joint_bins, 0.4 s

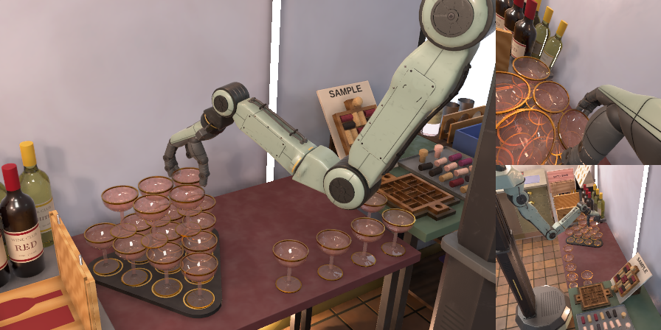R joints -24 18 98 0 -78 -1, 625 269 970, 0 0 -100, 91 42 0, 78, tips 20 7 149, 31 104 150, 8 104 150, -14 51 67. Torso joints 748. Base. Camera -546 779 1638, 77 -45 -45, -50 -87 2

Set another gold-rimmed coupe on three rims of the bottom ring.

128 128 128 128 128 128 191 128 116 128 128 136 128 128 136 129 128 127 129 128 128 128 128
